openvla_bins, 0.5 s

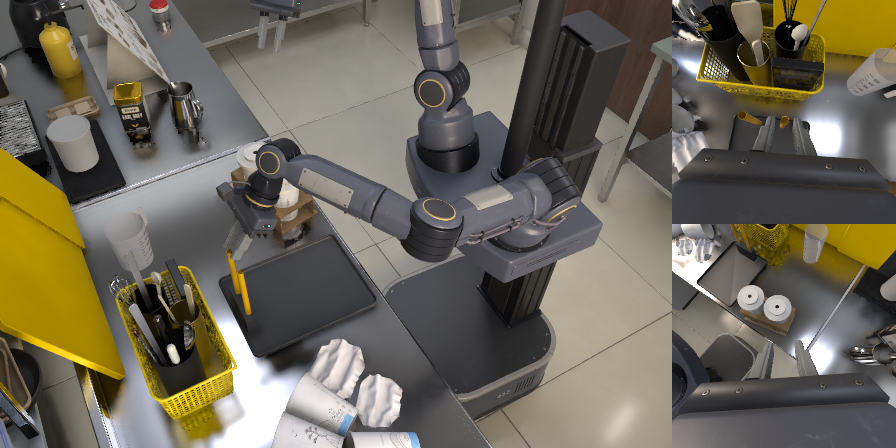R -159 -425 1539, -19 93 31, -93 -27 26, 30. L -207 49 1308, -45 77 46, -50 -64 58, 26. Base. Camera 2009, -2 -66 -75

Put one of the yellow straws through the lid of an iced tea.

128 128 128 128 128 128 69 122 153 151 129 126 129 22 128 128 128
